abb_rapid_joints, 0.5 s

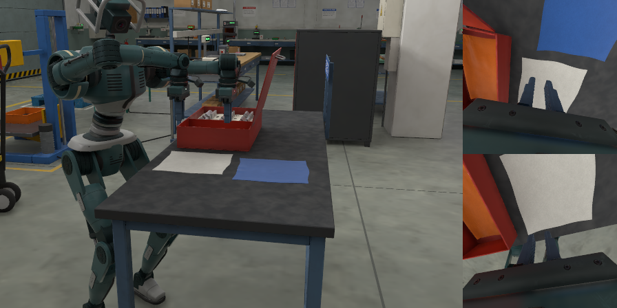R joints 108 4 -98 99 -73 82 -117, 355 64 157, 0 0 -100, 50 -87 0, 20. L joints 90 33 -81 87 90 -99 83, 514 157 157, 0 0 -100, 49 -87 0, 20. Torso joints 387. Base. Camera 1596 -1082 503, -63 73 -28, 76 65 1
T_ROB_R: MoveAbsJ [107.8,4.3,-97.6,99.0,-73.3,81.6,-117.5], vmax, fine, tool0;
T_ROB_R: g_MoveTo 20.2;
T_ROB_L: MoveAbsJ [90.1,33.4,-80.6,86.5,89.7,-99.3,82.7], vmax, fine, tool0;
T_ROB_L: g_MoveTo 20.2;
Set_torso [387.2];
Set_base [0.0,0.0,0.0];

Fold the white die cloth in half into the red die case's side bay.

T_ROB_R: MoveAbsJ [107.8,4.2,-97.6,99.0,-73.3,81.6,-117.4], vmax, fine, tool0;
T_ROB_L: MoveAbsJ [90.1,33.5,-80.5,86.6,89.7,-99.3,82.7], vmax, fine, tool0;
Set_base [14.7,-24.3,-0.1];
